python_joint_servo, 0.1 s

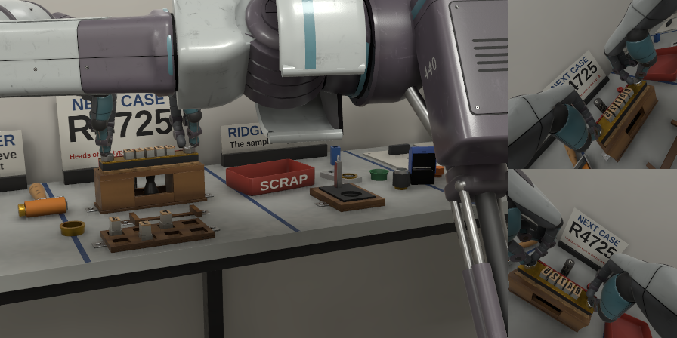R joints 131 2 -101 98 58 -73 90, 675 300 925, 2 3 -100, 97 26 3, 0, tips 7 53 148, 29 68 153, 9 56 79. L joints -14 89 45 121 71 -53 27, 638 466 927, 5 0 -100, -99 15 -5, 0, tips 26 -50 150, 24 -71 153, 9 -55 79. Torso joints 356. Base. Camera -849 399 1240, 96 -15 -24, -16 -99 -1
right.servo_j([2.291, 0.042, -1.758, 1.711, 1.008, -1.275, 1.564])
right.gripper.move(0.000)
right.move_thumb(0.007, 0.053, 0.148)
right.move_index(0.029, 0.068, 0.153)
right.move_middle(0.009, 0.056, 0.079)
left.servo_j([-0.249, 1.558, 0.788, 2.104, 1.242, -0.917, 0.472])
left.gripper.move(0.000)
left.move_thumb(0.026, -0.050, 0.150)
left.move_index(0.024, -0.071, 0.153)
left.move_middle(0.009, -0.055, 0.079)
torso.move(0.356)
base.move(0.000, 0.000, 0.000)

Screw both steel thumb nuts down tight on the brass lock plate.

right.servo_j([2.294, 0.063, -1.764, 1.732, 0.990, -1.242, 1.504])
right.move_thumb(0.020, 0.041, 0.152)
right.move_index(0.025, 0.073, 0.153)
right.move_middle(0.009, 0.054, 0.088)
left.servo_j([-0.248, 1.556, 0.780, 2.129, 1.173, -0.926, 0.593])
left.move_thumb(0.022, -0.040, 0.152)
left.move_index(0.024, -0.075, 0.153)
left.move_middle(0.009, -0.054, 0.088)
base.move(0.000, -0.001, -0.002)
